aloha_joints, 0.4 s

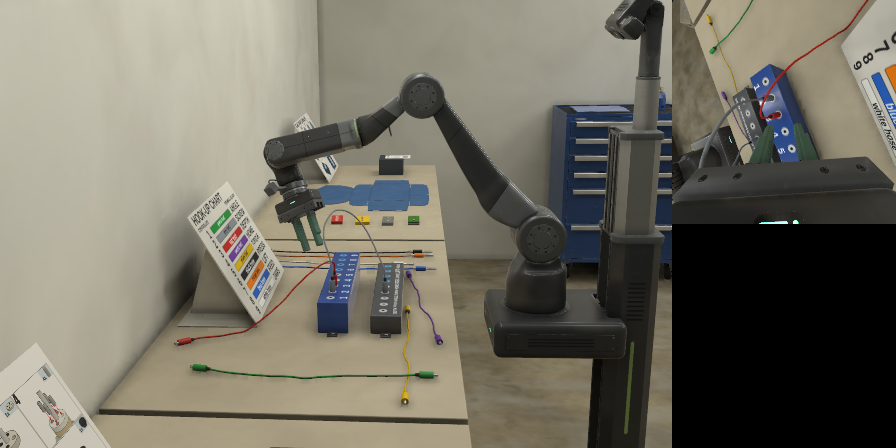R joints -2 46 57 21 97 -67, 600 34 970, -33 35 -88, 85 -30 -44, 28. Torso joints 406. Base. Camera 376 1846 1487, 9 -96 -25, -100 -8 -2
[-0.029, 0.810, 0.987, 0.369, 1.689, -1.173, 0.26, 0.406, 0.000, 0.000, 0.000]

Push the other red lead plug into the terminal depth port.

[-0.065, 0.782, 1.004, 0.301, 1.612, -0.438, 0.26, 0.406, 0.000, 0.000, 0.000]
